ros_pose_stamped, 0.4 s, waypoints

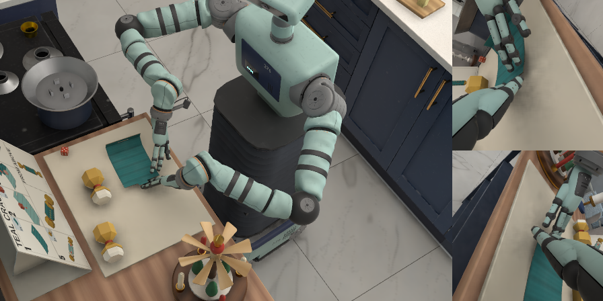R 472 -33 25, 15 -24 -96, 56 82 -12, 25, tips 47 87 63, 23 120 81, 3 129 86. L 531 139 10, 19 21 -96, -41 91 12, 24, tips 47 -87 62, 23 -120 82, 4 -127 88. Base. Camera 1045 838 1433, -43 -42 -80, -79 60 11
right_pose: {position: {x: 0.4724, y: -0.0330, z: 0.0250}, orientation: {x: 0.284, y: 0.948, z: -0.097, w: 0.106}}
right_gripper: {position: 0.0247}
right_thumb: {thumb_x: 0.0467, thumb_y: 0.0872, thumb_z: 0.0628}
right_index: {index_x: 0.0228, index_y: 0.1203, index_z: 0.0810}
right_middle: {middle_x: 0.0034, middle_y: 0.1287, middle_z: 0.0858}
left_pose: {position: {x: 0.5313, y: 0.1395, z: 0.0103}, orientation: {x: -0.199, y: 0.969, z: 0.087, w: 0.116}}
left_gripper: {position: 0.0238}
left_thumb: {thumb_x: 0.0467, thumb_y: -0.0874, thumb_z: 0.0624}
left_index: {index_x: 0.0227, index_y: -0.1204, index_z: 0.0815}
left_middle: {middle_x: 0.0036, middle_y: -0.1272, middle_z: 0.0880}
base: {forward: 0.0000, left: 0.0000, turn_left: 0.000}

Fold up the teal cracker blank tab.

right_pose: {position: {x: 0.4757, y: -0.0313, z: 0.0168}, orientation: {x: 0.317, y: 0.938, z: -0.099, w: 0.104}}
right_gripper: {position: 0.0245}
right_thumb: {thumb_x: 0.0467, thumb_y: 0.0874, thumb_z: 0.0630}
right_index: {index_x: 0.0229, index_y: 0.1204, index_z: 0.0819}
right_middle: {middle_x: 0.0036, middle_y: 0.1292, middle_z: 0.0856}
left_pose: {position: {x: 0.5378, y: 0.1394, z: 0.0088}, orientation: {x: -0.167, y: 0.975, z: 0.083, w: 0.118}}
left_gripper: {position: 0.0240}
left_thumb: {thumb_x: 0.0467, thumb_y: -0.0876, thumb_z: 0.0624}
left_index: {index_x: 0.0228, index_y: -0.1204, index_z: 0.0816}
left_middle: {middle_x: 0.0034, middle_y: -0.1306, middle_z: 0.0826}
base: {forward: 0.0003, left: 0.0004, turn_left: 0.001}
